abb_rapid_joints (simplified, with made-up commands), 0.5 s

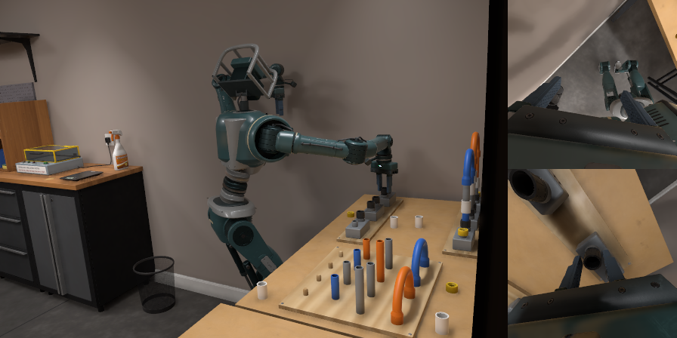R joints 76 29 -80 67 -103 89 -157, 573 -200 74, 0 -1 -100, -24 97 -1, 39. L joints 0 131 34 114 141 -96 25, 302 269 412, 0 -1 -100, -27 -96 1, 110. Torso joints 395. Base. Camera -539 -1703 585, 32 92 -21, 94 -34 -8
T_ROB_R: MoveAbsJ [76.1,29.3,-79.6,67.3,-102.9,89.0,-156.6], v10, fine, tool0;
T_ROB_R: g_MoveTo 38.7;
T_ROB_L: MoveAbsJ [-0.5,131.5,34.2,114.0,141.4,-96.0,24.7], v10, fine, tool0;
T_ROB_L: g_MoveTo 110.0;
Set_torso [395.0];
Set_base [0.0,0.0,0.0];

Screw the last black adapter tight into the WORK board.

T_ROB_R: MoveAbsJ [76.1,29.3,-79.6,67.3,-102.9,89.0,-156.0], v10, fine, tool0;
T_ROB_R: g_MoveTo 0.0;
Set_base [0.0,-0.1,0.0];
